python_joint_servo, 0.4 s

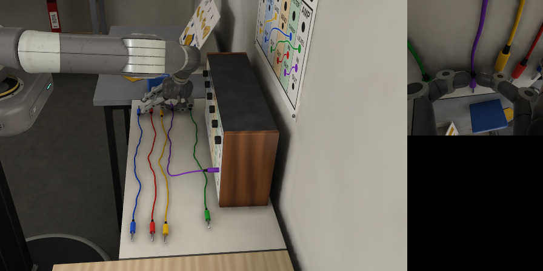R joints 8 88 66 89 -83 57 -130, 490 430 11, -20 35 -91, -98 -11 17, 6, tips 0 -18 159, 30 108 169, 0 10 161, -30 106 171. Torso joints 838. Camera 563 -949 835, 3 82 -57, 100 -2 3
arm.servo_j([0.135, 1.532, 1.151, 1.561, -1.442, 0.993, -2.266])
arm.gripper.move(0.006)
arm.move_thumb(0.000, -0.018, 0.159)
arm.move_index(0.030, 0.108, 0.169)
arm.move_middle(0.000, 0.010, 0.161)
arm.move_ring(-0.030, 0.106, 0.171)
torso.move(0.838)

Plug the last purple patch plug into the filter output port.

arm.servo_j([0.230, 1.435, 1.178, 1.702, -1.451, 0.961, -2.107])
arm.gripper.move(0.000)
arm.move_thumb(0.000, -0.003, 0.149)
arm.move_index(0.030, 0.099, 0.175)
arm.move_middle(0.000, -0.013, 0.145)
arm.move_ring(-0.030, 0.101, 0.174)
